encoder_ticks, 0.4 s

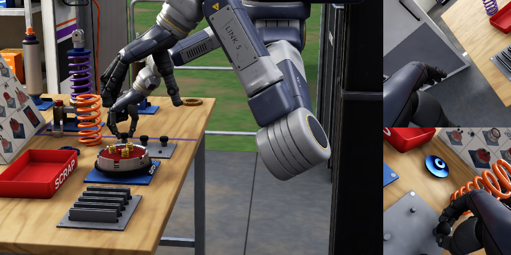R joints 69 76 -112 86 63 -32 21, 528 -329 41, 0 -1 -100, 98 19 -1, 17, tips 15 30 125, 24 62 126, 7 63 125, -10 40 61, -21 40 55. L joints -85 -67 143 127 86 -111 15, 305 368 328, 0 0 -100, -100 0 0, 96, tips 15 12 123, 21 -106 124, 4 -106 125, -13 -107 122, -28 -104 102. Torso joints 564. Base. Camera 61 1433 603, 14 -95 -29, -99 -15 -1
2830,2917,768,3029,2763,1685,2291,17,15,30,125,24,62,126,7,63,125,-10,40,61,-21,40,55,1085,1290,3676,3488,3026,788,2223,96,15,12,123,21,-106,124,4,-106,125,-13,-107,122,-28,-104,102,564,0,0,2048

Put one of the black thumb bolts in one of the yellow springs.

2823,2990,804,3118,2799,1632,2316,3,17,43,121,23,54,124,6,58,124,-10,41,57,-21,41,53,1084,1287,3678,3487,3028,787,2224,96,15,12,123,21,-106,124,4,-106,125,-13,-107,122,-28,-104,102,563,0,0,2048
